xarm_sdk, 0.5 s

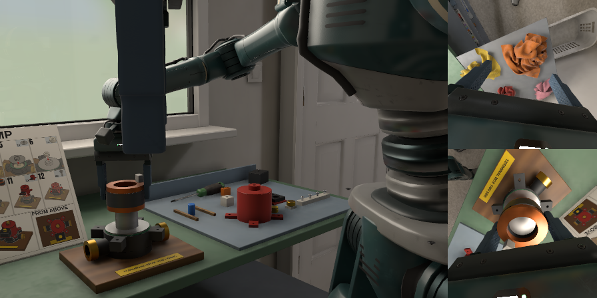R 428 -351 144, 0 1 -100, 100 -8 0, 79. L 346 282 365, 0 0 -100, 0 100 0, 110. Base. Camera 333 563 393, -12 -98 -17, -99 12 0
right.set_servo_cartesian([428.0, -351.4, 143.8, -179.9, -0.3, 85.5])
right.set_gripper_position(609)
left.set_servo_cartesian([345.7, 281.9, 364.8, 180.0, 0.0, -180.0])
left.set_gripper_position(850)
base.move(0.0, 0.0, 0.0)

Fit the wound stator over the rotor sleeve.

right.set_servo_cartesian([427.3, -351.5, 134.4, -179.9, -0.2, 85.5])
right.set_gripper_position(546)
left.set_servo_cartesian([345.2, 282.3, 364.8, 180.0, 0.0, -180.0])
base.move(-0.1, -0.2, 0.0)
